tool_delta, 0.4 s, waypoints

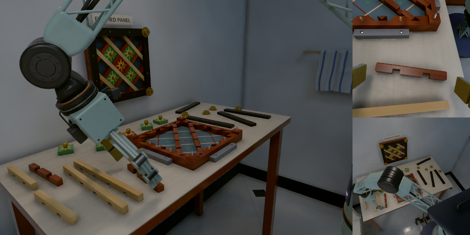R -114 322 592, 39 86 31, 62 0 -78, 176. Base. Camera 359, -1 29 96, 100 3 0

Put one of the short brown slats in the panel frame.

R501500526500500500500 B500500500
